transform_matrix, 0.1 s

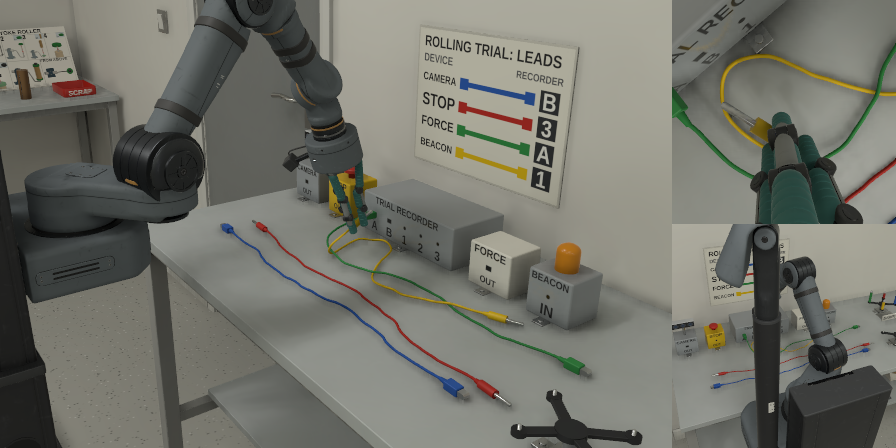R 583 -45 73, 29 -2 -96, 8 -100 4, 18. Base. Camera -222 -1114 604, 54 76 -37, 82 -58 0
matrix: 0.954 0.077 0.291 0.583 0.086 -0.996 -0.019 -0.045 0.288 0.043 -0.957 0.073; gripper: 0.018
base: 0.000 0.000 0.000

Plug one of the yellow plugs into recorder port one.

matrix: 0.985 -0.086 0.147 0.590 -0.084 -0.996 -0.018 -0.068 0.148 0.005 -0.989 0.067; gripper: 0.010
